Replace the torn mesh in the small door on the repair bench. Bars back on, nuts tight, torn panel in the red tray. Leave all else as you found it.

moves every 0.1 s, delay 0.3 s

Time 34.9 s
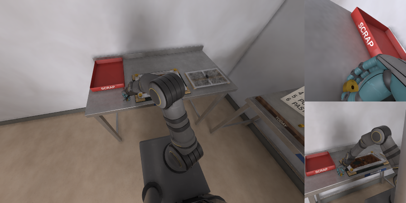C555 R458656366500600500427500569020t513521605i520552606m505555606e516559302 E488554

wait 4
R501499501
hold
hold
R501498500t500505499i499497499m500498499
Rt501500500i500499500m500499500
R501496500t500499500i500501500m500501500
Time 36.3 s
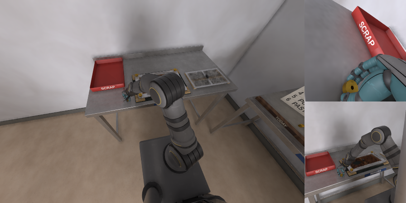C555 R458656366500600500427500568023t513519605i521553606m506556605e516559302 E488554

R505472502500501500500t500491500i500513500m500510500
R513471504500502501500t500494500e505490482
R522473506500504500500i499505499e510489483
R536479509500506500500e515489487
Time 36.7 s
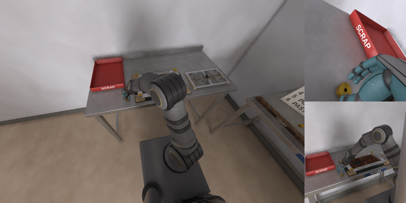C555 R459649366500600500427500569037t513513605i521562606m506563606e517557298 E488554

R546486512500507500500t500501500e520490491
R550495513500508500500
R547503512500507500500
R537508509500506500500
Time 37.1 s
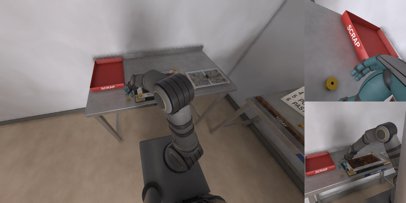C555 R468642368500600500431500573045t513510605i520567605m506567606e521553294 E488554

R525509506
R514506503500502500500
hold
hold
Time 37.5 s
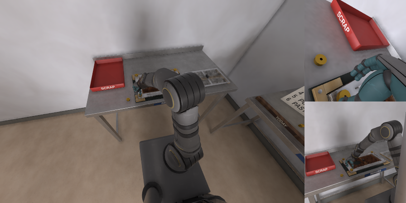C555 R481643372499600500436499577044t513511605i520567605m506568606e526552294 E488554

R501500501
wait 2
R501502501t500505500i500495501m500495500
R501505501i500495501
R502509502t500505500i500495500m500495500
